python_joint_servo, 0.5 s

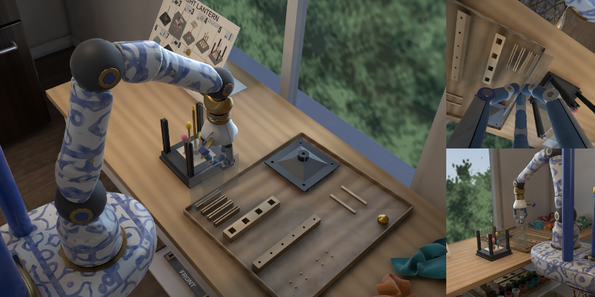R joints 25 10 24 118 -6 53 -86, 429 -22 186, 0 -1 -100, 3 100 -1, 1, tips 0 -11 146, 6 4 146, -6 4 146. Torso joints 578. Base. Camera -152 -791 1135, 45 58 -68, 79 -61 0
arm.servo_j([0.430, 0.175, 0.415, 2.064, -0.106, 0.920, -1.500])
arm.gripper.move(0.001)
arm.move_thumb(0.000, -0.011, 0.146)
arm.move_index(0.006, 0.004, 0.146)
arm.move_middle(-0.006, 0.004, 0.146)
torso.move(0.578)
base.move(0.000, 0.000, 0.000)

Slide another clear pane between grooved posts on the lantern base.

arm.servo_j([0.381, 0.206, 0.368, 1.735, -0.100, 1.229, -1.162])
arm.gripper.move(0.000)
arm.move_thumb(0.000, -0.003, 0.142)
arm.move_index(-0.003, -0.002, 0.140)
arm.move_middle(0.003, -0.002, 0.140)
